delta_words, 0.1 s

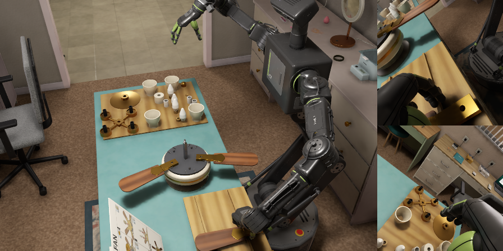R -35 787 1595, 0 100 0, -98 0 -22, 96, tips 15 -12 123, 21 106 124, 4 106 125, -13 107 122, -28 104 102. L 176 1180 848, 7 100 1, 24 0 -97, 50, tips 15 -14 124, 23 -80 125, 6 -79 125, -10 -40 66, -21 -39 59. Base. Camera 1220, -2 63 78, 100 4 0

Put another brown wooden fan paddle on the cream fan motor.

R right 0 L left 1 down 5 tipaway 0t500499500i500500500m500500500r500500500l500500500 B500500500
